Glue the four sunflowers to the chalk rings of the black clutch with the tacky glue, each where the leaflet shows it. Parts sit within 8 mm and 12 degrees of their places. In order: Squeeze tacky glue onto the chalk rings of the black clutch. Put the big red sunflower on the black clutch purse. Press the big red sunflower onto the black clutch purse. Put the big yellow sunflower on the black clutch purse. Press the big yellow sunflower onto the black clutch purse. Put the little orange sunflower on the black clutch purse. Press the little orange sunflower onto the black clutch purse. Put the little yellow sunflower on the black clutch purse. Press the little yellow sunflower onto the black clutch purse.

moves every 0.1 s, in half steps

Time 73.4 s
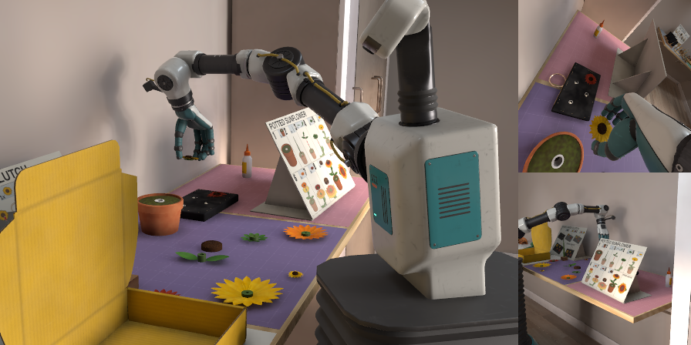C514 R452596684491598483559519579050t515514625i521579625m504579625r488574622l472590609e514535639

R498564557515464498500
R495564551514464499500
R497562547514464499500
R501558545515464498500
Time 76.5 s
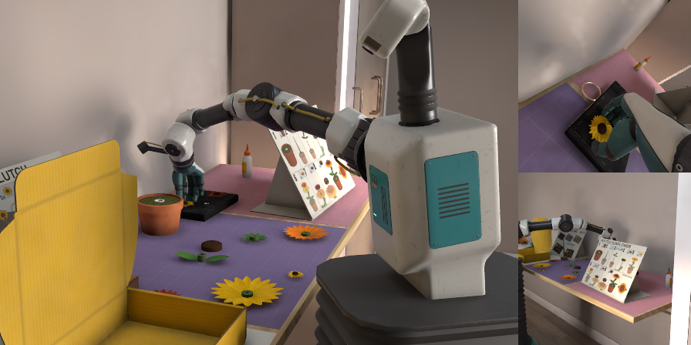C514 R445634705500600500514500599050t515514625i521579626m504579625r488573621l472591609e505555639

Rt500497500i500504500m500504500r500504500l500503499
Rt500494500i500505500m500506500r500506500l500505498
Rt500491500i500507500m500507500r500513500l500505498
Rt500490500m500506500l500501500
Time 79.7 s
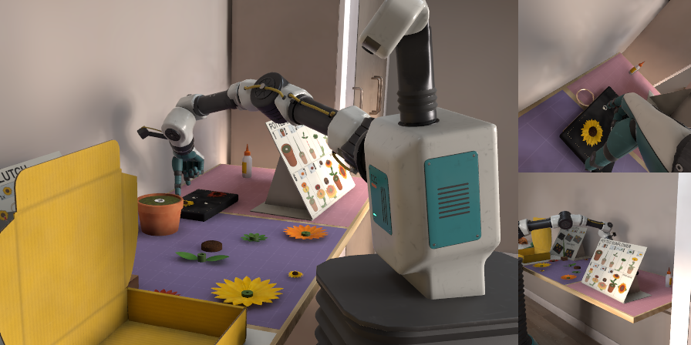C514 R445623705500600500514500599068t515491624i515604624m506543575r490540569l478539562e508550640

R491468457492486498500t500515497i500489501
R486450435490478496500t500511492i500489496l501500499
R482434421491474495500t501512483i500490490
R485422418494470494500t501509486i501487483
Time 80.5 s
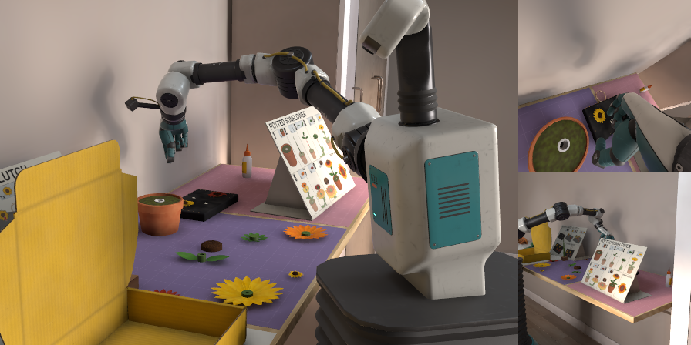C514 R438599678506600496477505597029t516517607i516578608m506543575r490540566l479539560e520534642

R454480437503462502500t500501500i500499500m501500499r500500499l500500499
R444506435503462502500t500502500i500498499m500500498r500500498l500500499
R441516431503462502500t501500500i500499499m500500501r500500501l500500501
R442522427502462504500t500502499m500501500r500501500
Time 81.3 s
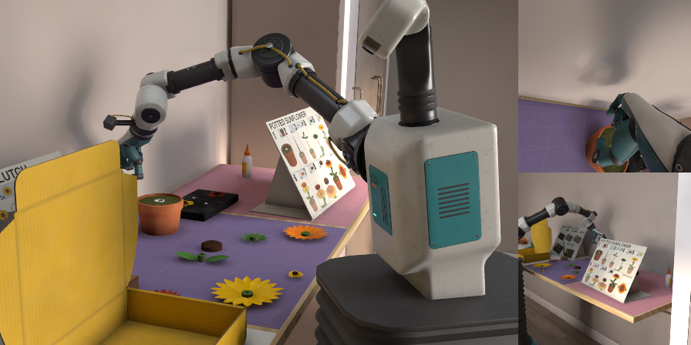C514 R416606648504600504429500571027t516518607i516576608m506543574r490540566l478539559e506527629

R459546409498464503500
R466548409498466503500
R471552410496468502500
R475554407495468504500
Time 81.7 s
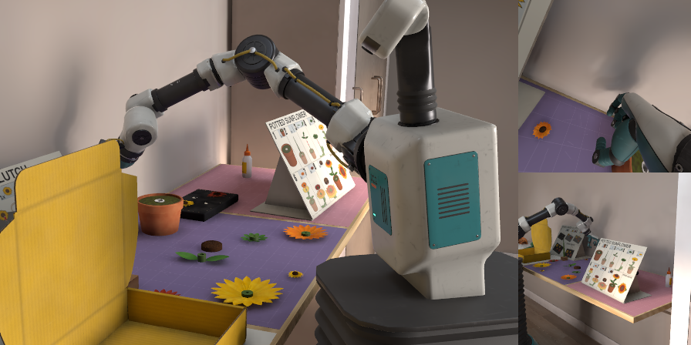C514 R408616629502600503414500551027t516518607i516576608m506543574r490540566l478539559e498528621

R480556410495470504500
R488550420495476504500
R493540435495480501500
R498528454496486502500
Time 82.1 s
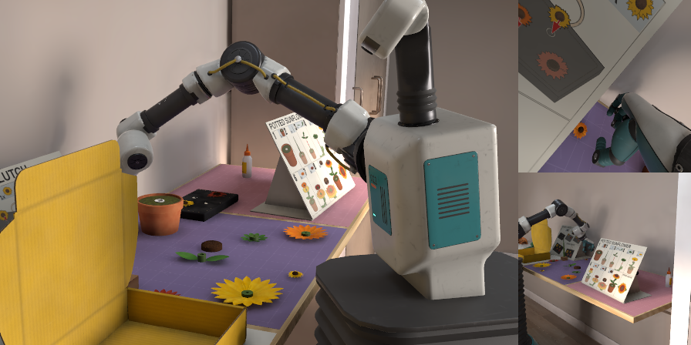C514 R404627613501600501406500535027t516518607i516576608m506543574r490540566l478539559e491531613

R500518469496492502500
R502506485499496502500
hold
R504496498
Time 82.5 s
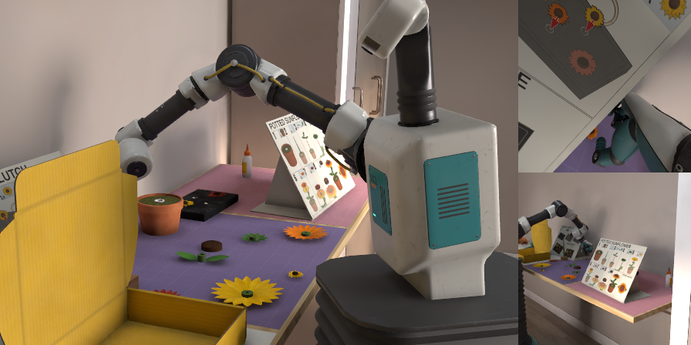C514 R404630609500600500405500531027t516518607i516576608m506543574r490540566l478539559e489532612

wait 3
R503496499
hold
R502496501
hold
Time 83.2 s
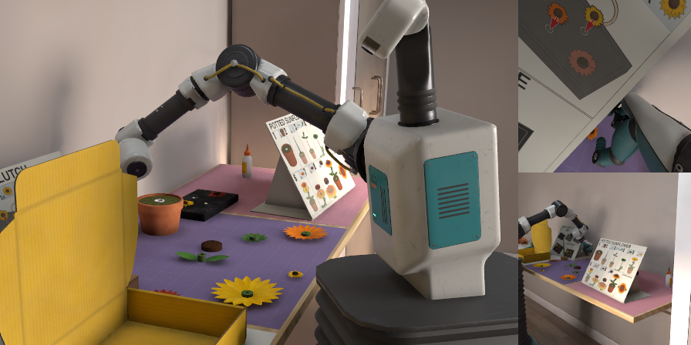C514 R404630609500600500405500531027t516518607i516576608m506543574r490540566l478539559e489532612

hold
hold
R505518496
R505540496
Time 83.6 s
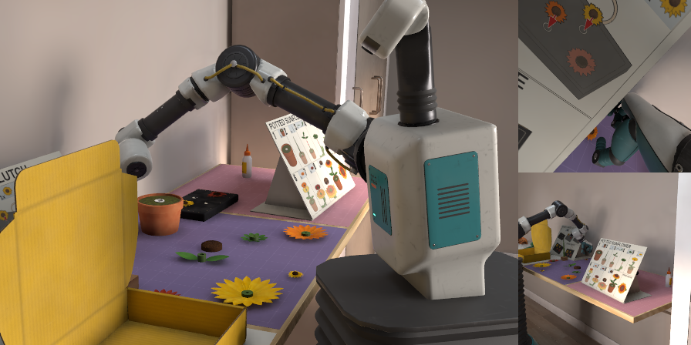C514 R404631609500600500405500531027t516518607i516576608m506543574r490540566l478539559e489533612

R505550496500498500500
R504546498
R504536498
R504526498
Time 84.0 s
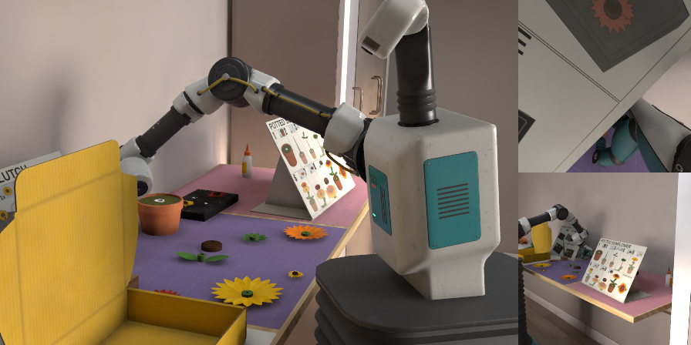C514 R404642609500600500405500530027t516518607i516576608m506543574r490540566l478539559e485539610

R504514498
R504506498
R504500498
hold
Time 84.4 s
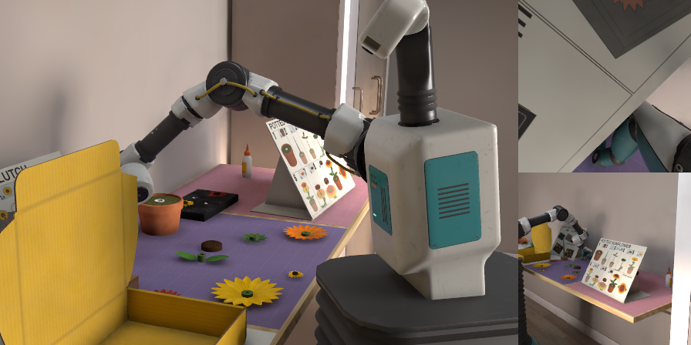C514 R404644609500600500405500530027t516518607i516576607m506543574r490540566l478539559e484540609

Rt501505500i501495501
hold
hold
Rt500502500i500495500
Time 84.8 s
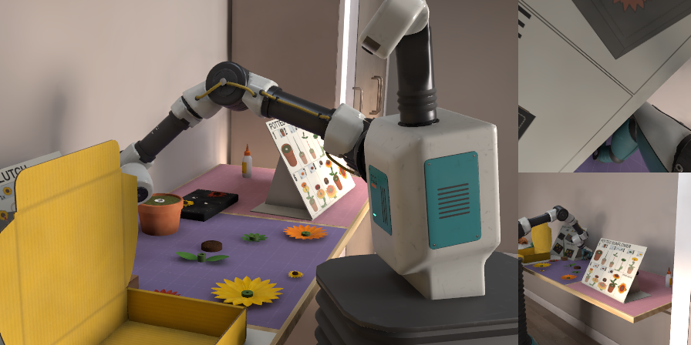C514 R404644609499600500405500530020t517522607i517571607m506543574r490540566l478539559e484540609

R507500497i500495500
Rt500501500
Rt500499500i500500501
Rt500501499i500498499m500500499r500500499l501500499
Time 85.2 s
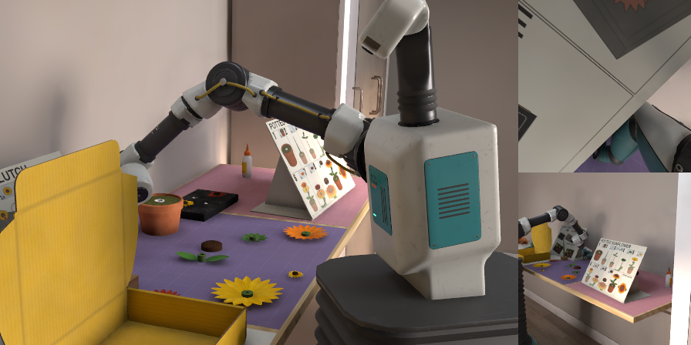C514 R404644609500600500405500530018t517522606i517568607m506543574r490540566l478539559e484540609

Rt500503499i500497499m500500497r500500497l501500497
Rt501504499i501496499
Rm500500497r500500497l501500497
Rm500500497r500500497
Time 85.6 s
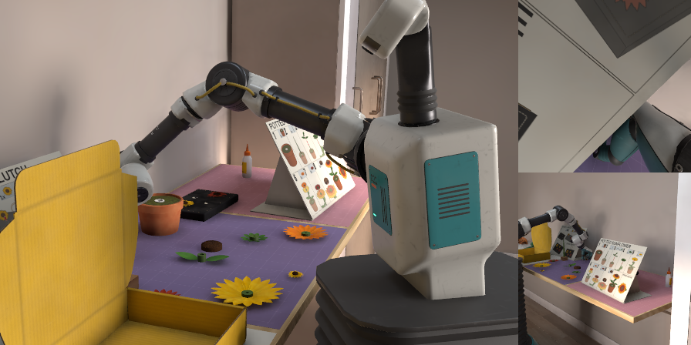C514 R404644609500600500405500530016t517524606i518568607m506543570r490540562l479539556e484540609

Rm500500497l500500498
Rm500500497r500500497l500500498
R504494498
R504488498i500496499m500500497r500501498l500501498
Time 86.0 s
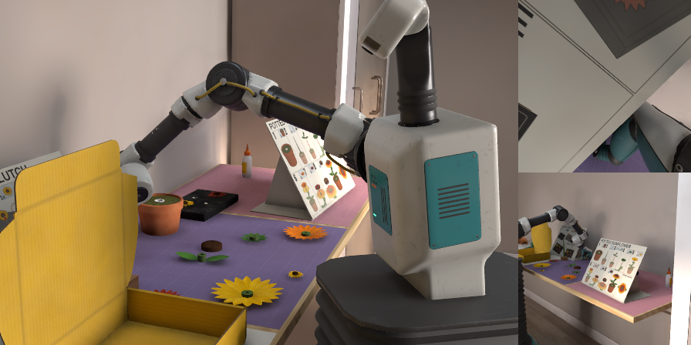C514 R404644609500600500405500530016t518525606i518568607m506543567r490540559l479539554e484540609

R504476498
R504462498
R506450506500504500500t499502499m500501499r500501499l500501499
R506440520501508498500
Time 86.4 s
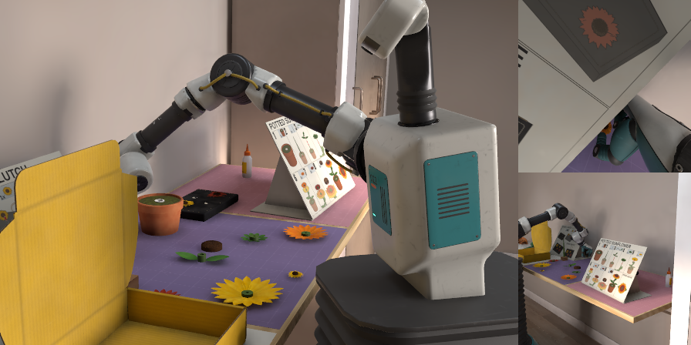C514 R404636610500600500405500532016t517525606i517568607m506544565r490541558l478541552e487537610

R509432543502516497500
R513428567503526495500
R519428580503532495500
R525430586503534495500
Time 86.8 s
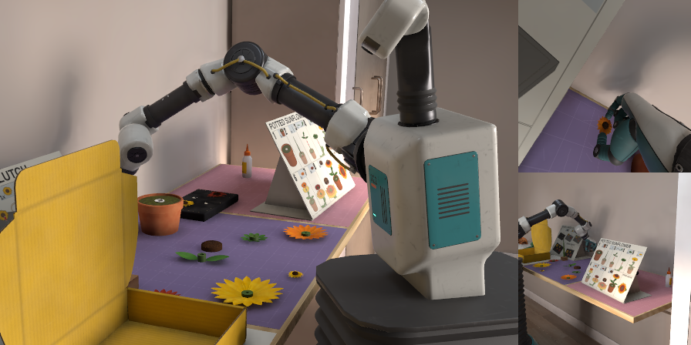C514 R406623625503600501413502549016t517525606i517568607m506544564r490541558l478541552e493531617

R532432585503536495500
R538432584501536494500
R544434581500538493500
R551438578500538493500
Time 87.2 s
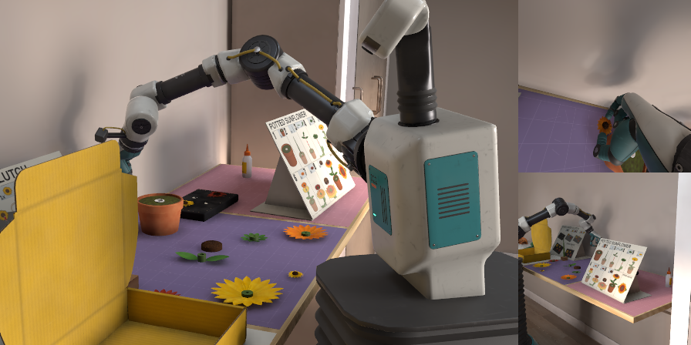C514 R414610642507600499429506570016t517525606i517568607m506544564r490541558l478541552e501528625

R555444576500540493500
R557450572497540493500
R555468571497540493500
R549490572498538496500
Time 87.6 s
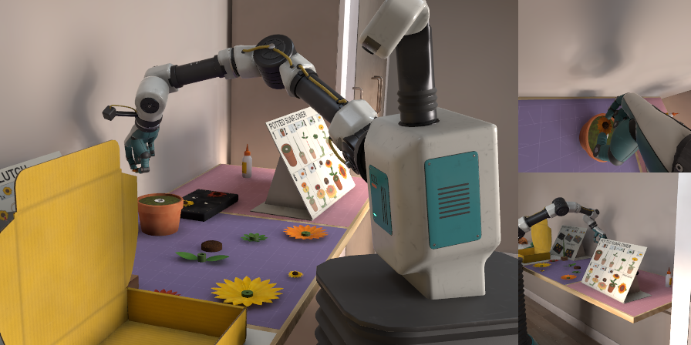C514 R424602657510599494451510586016t517525606i517568607m506544564r490541558l478541552e509528631

R543512575498538499500
R543528580499540502500
R543536580501540503500
R547538580503540502500
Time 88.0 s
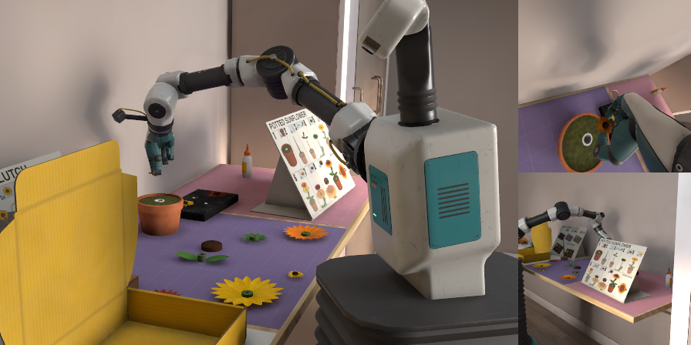C514 R432609674507599491477511597016t517525606i517568607m506544564r490541558l478541552e511535637

R551536578505540503500
R556538577505540503500
R561536577505538503500
R565534575506538501500
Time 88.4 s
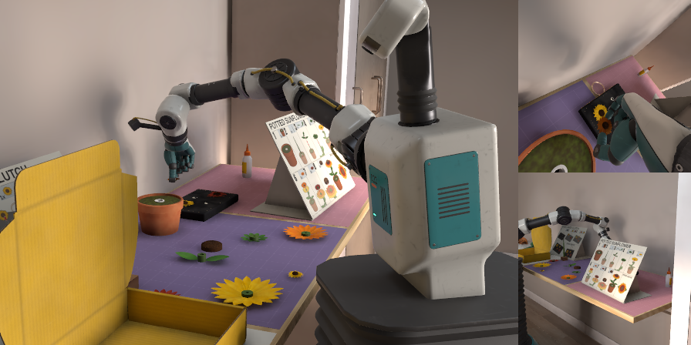C514 R443617691503600492504508600016t517525606i517568607m506544564r490541558l478541552e513542641

R570534573509538501500
R577534570509538501500
R573528561509536501500
R566522552507532500500
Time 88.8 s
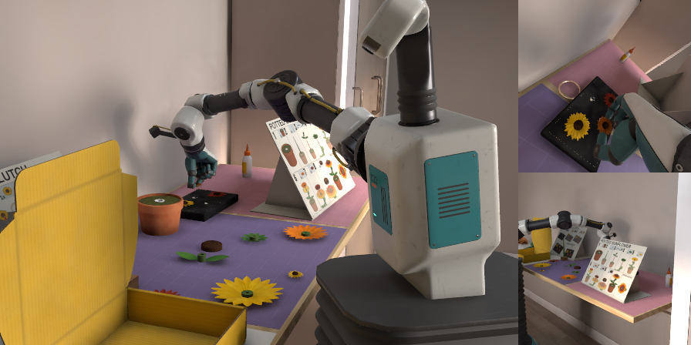C514 R456624706500600497530503595016t517525606i517568607m506544564r490541558l478541552e516549645

R553516537507524500500
R538508523504514500500
R526502511503508499500
hold
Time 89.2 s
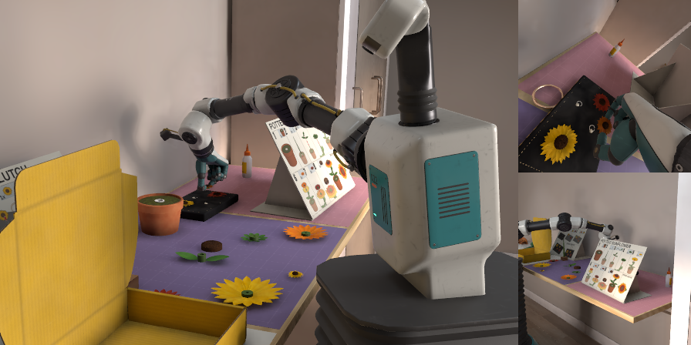C514 R463627711500600500539500592016t517525606i517568607m506544564r490541558l478541552e517552646

hold
hold
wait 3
R506494494
hold
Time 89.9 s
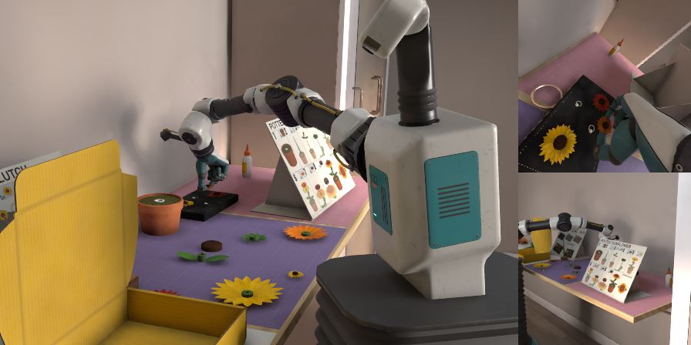C514 R463627711501600500539500592016t517525606i517568607m506544564r490541558l478541552e517552646

hold
hold
R504510498501500503500
R501526498
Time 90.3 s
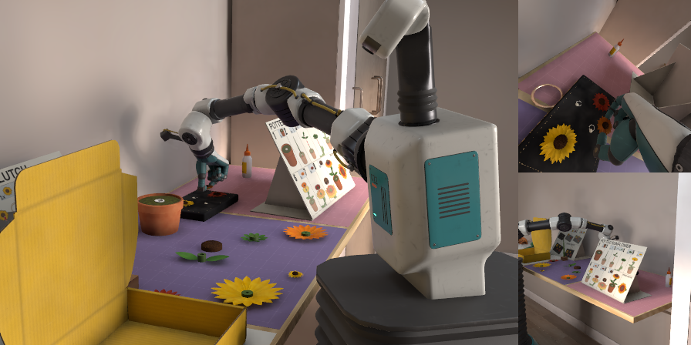C514 R463628711500600500539500592016t517525606i517568607m506544564r490541558l478541552e517553646

R501536498
R501538498
R504532498
R504520498
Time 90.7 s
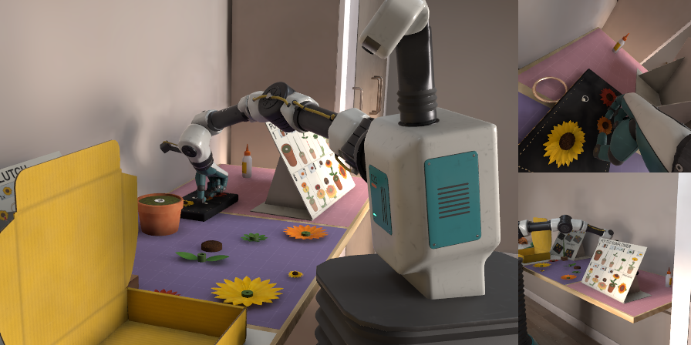C514 R462637711500600500539500592016t517525606i517568607m506544564r490541558l478541552e513556644

R505508496
R505502496
hold
Rr500501500
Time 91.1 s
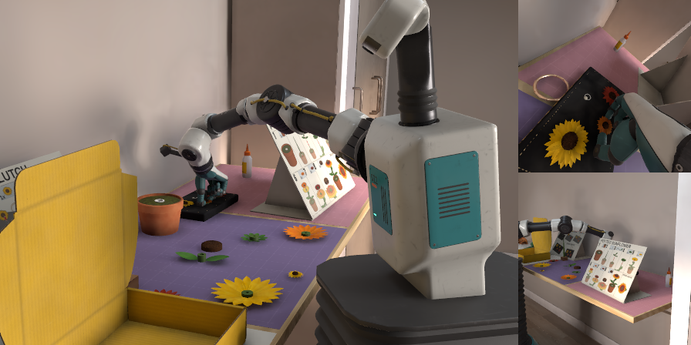C514 R462638711500600500539500592016t517525606i517568607m506544564r490542558l478541552e512557644

Rt500501500i500499500
Rt500499500i500501500r500499500
Rt500496500i500503500r500499500
Rt499494501i499505500
Rt499493501i499507500m500499504r500500502l500499502
Rt499495500i499506500m500500506r499501504l501498505
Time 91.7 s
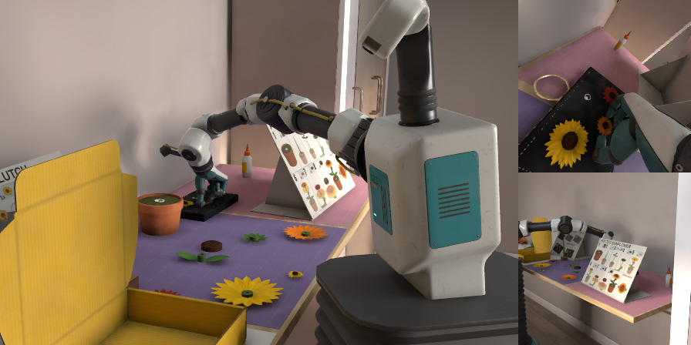C514 R462638711500600500539500592024t516520607i517573607m506544565r490541558l478541552e512557644

Rt499496500m500500506r500499505
Ri500502501m500500505r500499504
Rt500499500m500500504r500499504l500500504
Rt500503500i500497500m500500502r500500502l500500502
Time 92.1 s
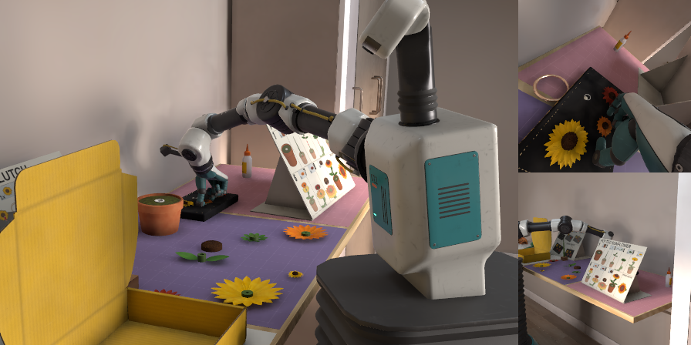C514 R462638711500600500539500592028t516517607i516577607m506544573r490540564l479539557e512557644

Rt501505499i501496499m500500497r500501498l500501499
Rr500500497
Ri500497500m500500497r500500497l501500497
R505492496r500500499l501500499
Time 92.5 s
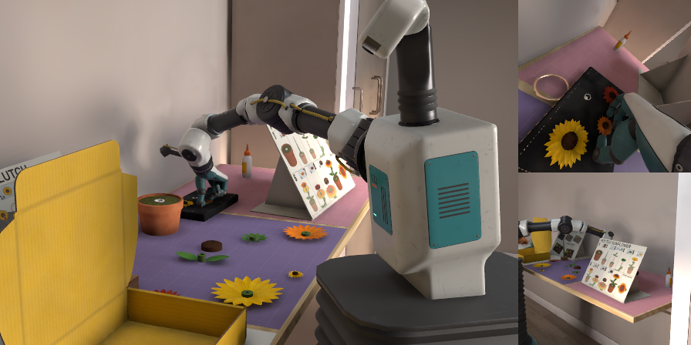C514 R462639711500600500539500592022t516522606i517573606m506544570r490540562l479540556e512557644

R505486496t500498501i499502501m500500502r500500501l500500501
R505476496t499495501i499504501m500500504r500500502l500500503
R505464496i499505501m500500504r500499503
R502454489499502502500t500498500i500502500r500500502l500500502
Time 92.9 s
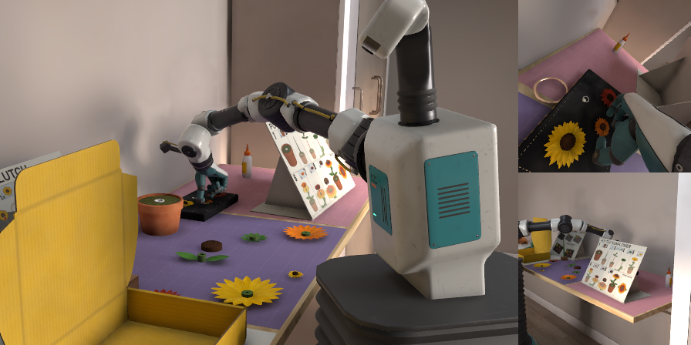C514 R462635712500600500539500592027t516518607i516576608m506544573r490540564l479540558e514556645

R494446475496508507500r500500502
R484444457491514511500
R474448439487522518500
R469450425483528520500
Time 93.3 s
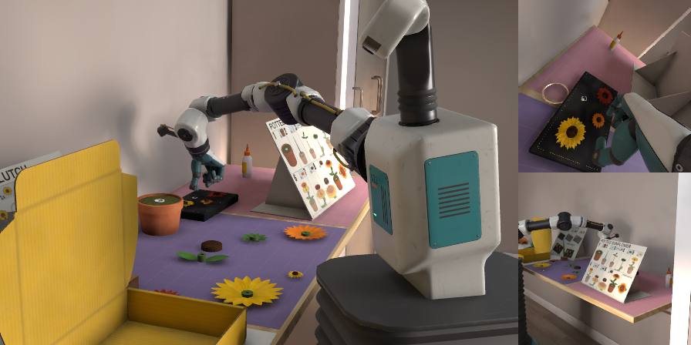C514 R458625704492600495547509588027t516518607i516576608m506544574r490540566l479540559e517550645

R468448417481530519500
R474442416481530519500
R477438415481530516500
R482430414479530515500
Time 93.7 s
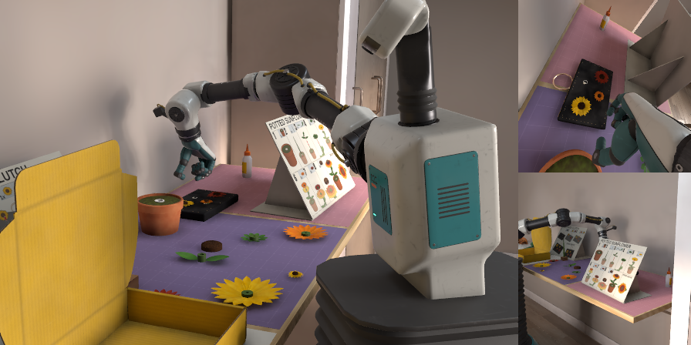C514 R451614687476596485563527573027t516518607i516576608m506544574r490540566l479540559e519544645

R488426413480530514500
R494426410481530512500
R499432406484528507500
R501460402490520501500
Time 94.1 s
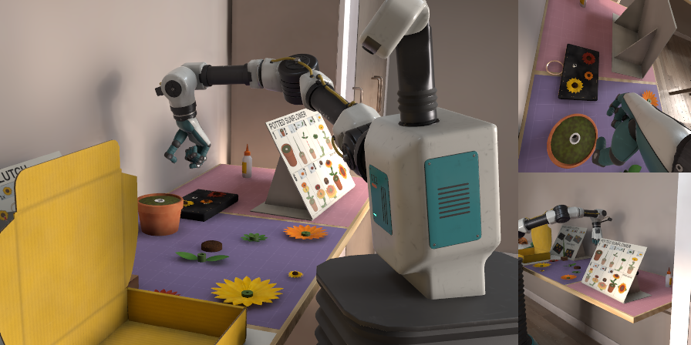C514 R448599669465592480574540555027t516518607i516576608m506544574r490540566l479540559e523538645

R503502396498512496500
R508536395501508494500
R515552399505506491500
R523556401505504491500
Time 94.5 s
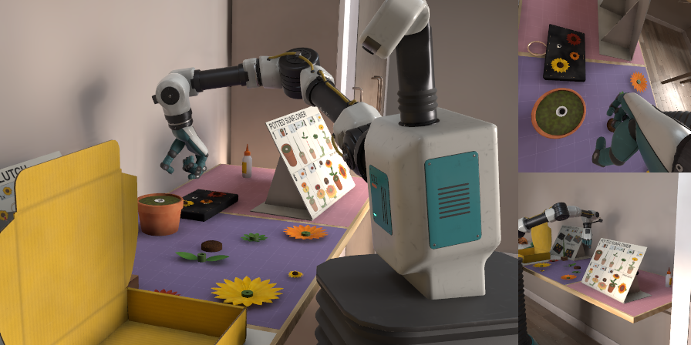C514 R450605648468593484579536549027t516518607i516576608m506544574r490540566l479540559e522535643

R532554405505502491500
R543552407504504490500
R553548410504504490500
R559546414502504492500
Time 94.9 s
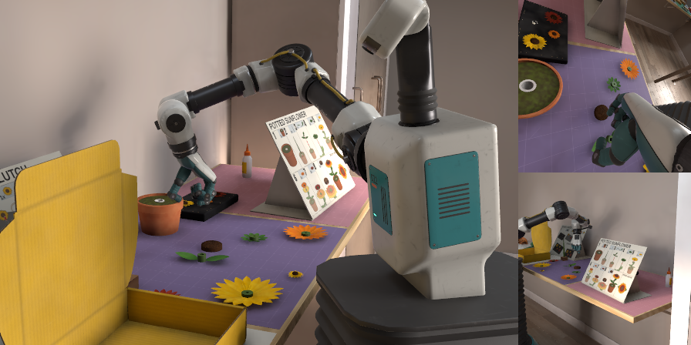C514 R458616629474596488583529548027t516518607i516576608m506544574r490540566l479540559e519533641

R567544417504504490500
R573538423504504490500
R578534426502504489500
R585530430502506489500
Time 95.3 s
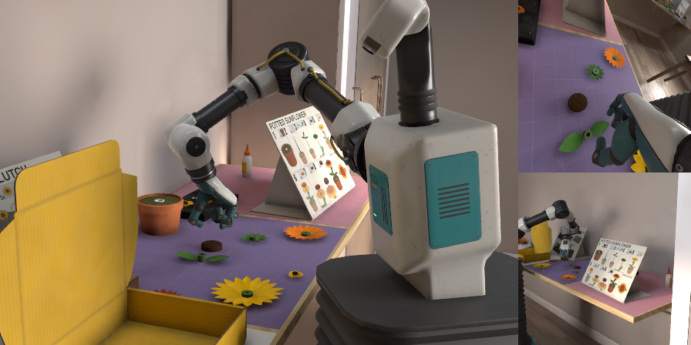C514 R473625613480598492586522546027t516518607i516576608m506544574r490540566l479540559e516532639

R591526436503506488500
R593520440503506488500
R595514444501506487500
R601508449504506486500
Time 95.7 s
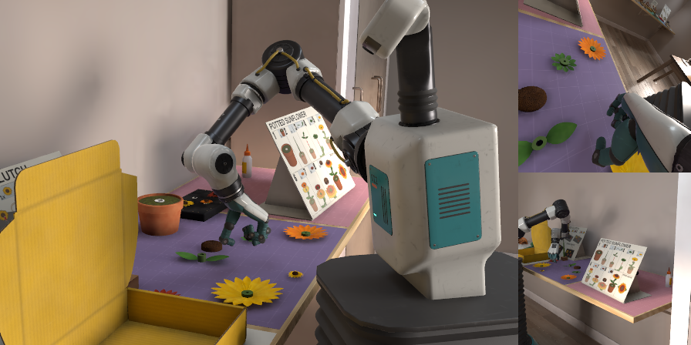C514 R493631601488599495589513543027t516518607i516576608m506544574r490540566l479540559e513532637

R604504453504508486500
R597498461503506488500
R585496468503506488500
R563494478504504490500
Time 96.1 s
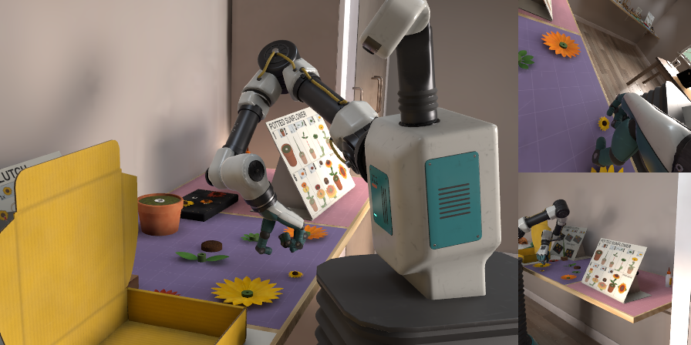C514 R513631594497600499592503539027t516518607i516576608m506544574r490540566l479540559e511532635

R543494484501504494500
R527494491500502496500
hold
hold
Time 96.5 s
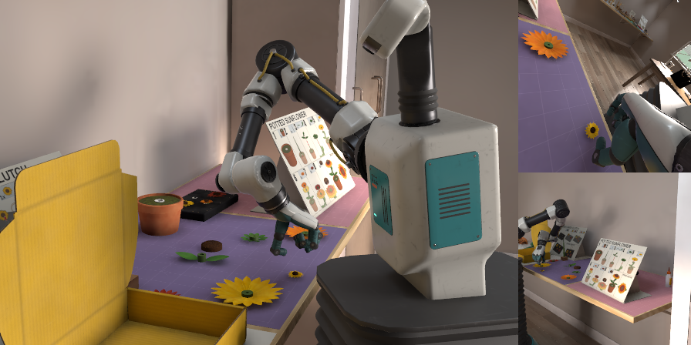C514 R519631592500600500593500538027t516518607i516576608m506544574r490540566l479540559e510532634

hold
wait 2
R499498497
R498500499
hold
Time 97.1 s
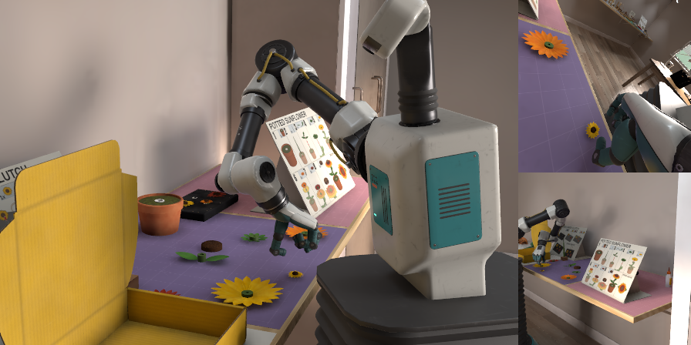C514 R519631592500600500593500537027t516518607i516576608m506544574r490540566l479540559e510532634

hold
hold
R502516497
R504534498
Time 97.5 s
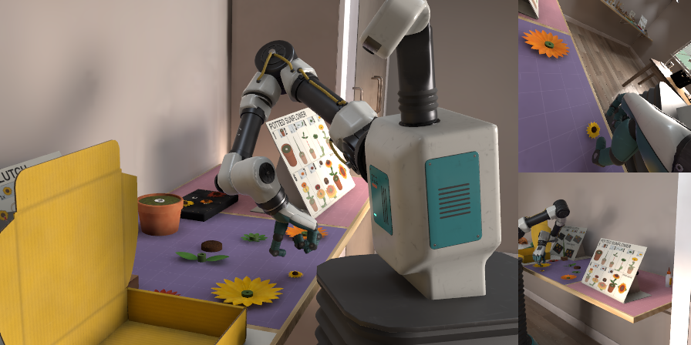C514 R519632592500600500593500537027t516518607i516576608m506544574r490540566l479540559e509532633

R504544498
R502544497
R501538498
R502528497
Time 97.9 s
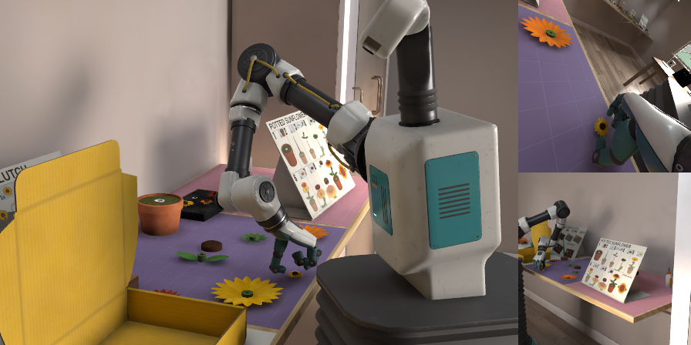C514 R519642592500600500593499537027t516518607i516576608m506544574r490540566l479540559e500533626

R502516497
R501508498
hold
hold
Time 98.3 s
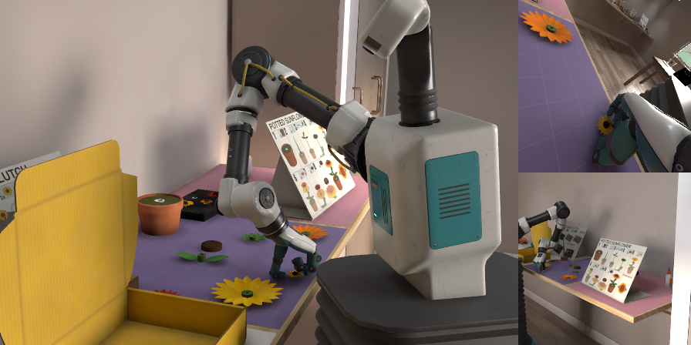C514 R519644592500600500593500537027t516518606i516576607m506544574r490540566l479540559e497534624

hold
Rt501505500i501495501
hold
hold
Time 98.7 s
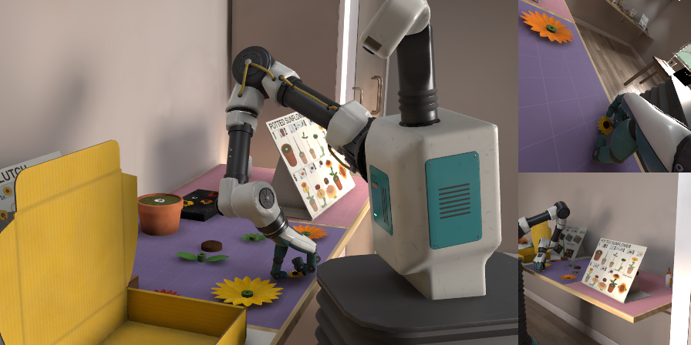C514 R519644592500600500593500537021t517522606i517572607m506544574r490540566l479540559e497534624

Ri500495500
Ri500495500
Rt499498500i500495500
Rt500499500i500500501
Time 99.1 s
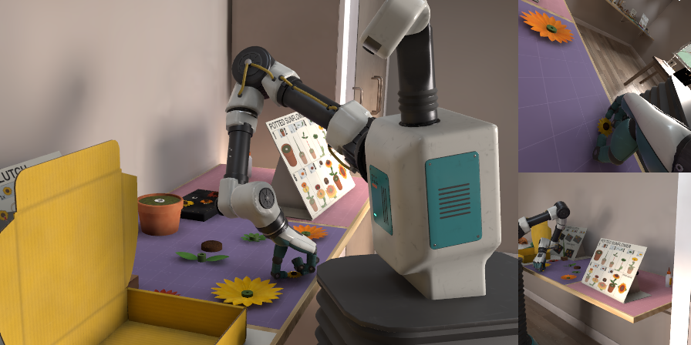C514 R519644592500600500593500537019t517522606i517568607m506544574r490540566l479540559e497534624

Rt500503499i500499499m500500498r500500498l500500499
Ri500499499m500500497r500500497l500500497
Rt500505499i500497499m500500497
R504498498t500502500i500497500m500500497r500500497l501500498
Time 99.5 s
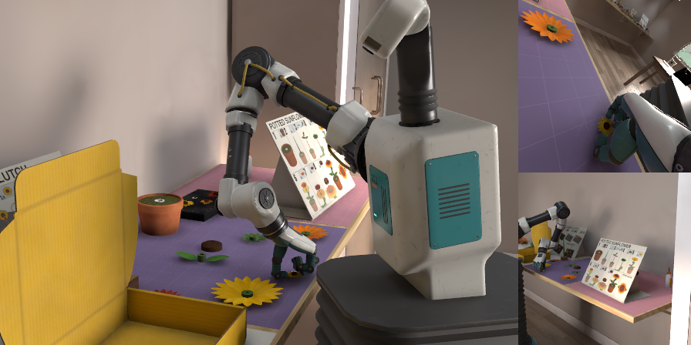C514 R519644592500600500593500537017t517524606i517568607m506544571r490540563l478540557e497534624

Rt500501500i500498500m500500497l501501498
Rm500500497r500501498
Ri500498500
R501492498l500500499
